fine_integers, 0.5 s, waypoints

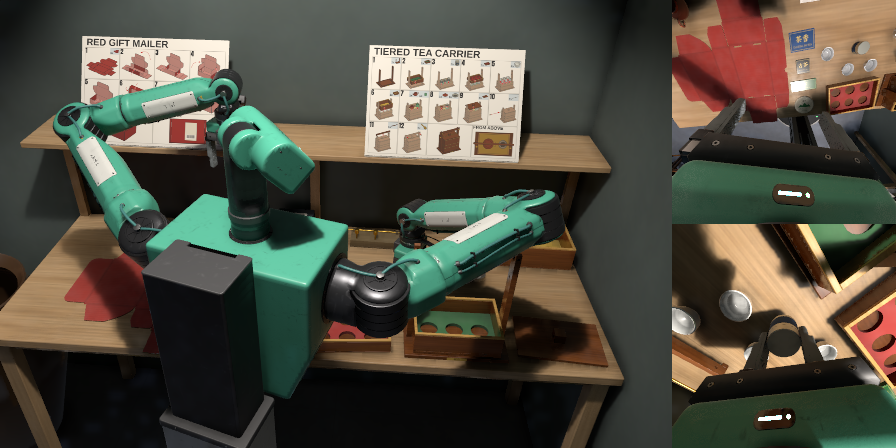R 553 -196 854, 0 1 -100, -98 21 0, 43. L 423 253 1182, 0 0 -100, 0 -100 0, 110. Base. Camera -713 -457 1868, 78 30 -55, 36 -93 1
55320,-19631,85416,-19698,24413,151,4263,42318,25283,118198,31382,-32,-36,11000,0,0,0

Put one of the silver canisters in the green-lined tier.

50109,-29061,91859,-20323,24521,634,3416,42276,25184,118252,31391,-32,-26,11000,-2,7,1
